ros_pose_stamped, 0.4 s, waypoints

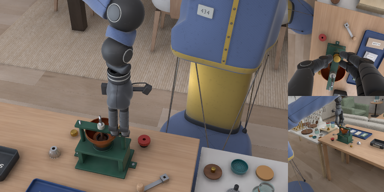R 725 -123 184, 0 0 -100, 95 32 0, 18, tips 0 -21 177, 15 20 178, -15 20 178. Camera 1332 227 925, -68 -31 -67, -41 91 0
pose: {position: {x: 0.7246, y: -0.1225, z: 0.1838}, orientation: {x: -0.583, y: -0.812, z: 0.000, w: 0.001}}
gripper: {position: 0.0178}
thumb: {thumb_x: 0.0000, thumb_y: -0.0207, thumb_z: 0.1769}
index: {index_x: 0.0152, index_y: 0.0198, index_z: 0.1779}
middle: {middle_x: -0.0152, middle_y: 0.0196, middle_z: 0.1778}

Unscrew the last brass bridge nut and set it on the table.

pose: {position: {x: 0.7255, y: -0.1232, z: 0.1826}, orientation: {x: -0.457, y: -0.890, z: 0.000, w: 0.002}}
gripper: {position: 0.0006}
thumb: {thumb_x: 0.0000, thumb_y: -0.0089, thumb_z: 0.1719}
index: {index_x: 0.0152, index_y: 0.0118, index_z: 0.1750}
middle: {middle_x: -0.0152, middle_y: 0.0116, middle_z: 0.1749}
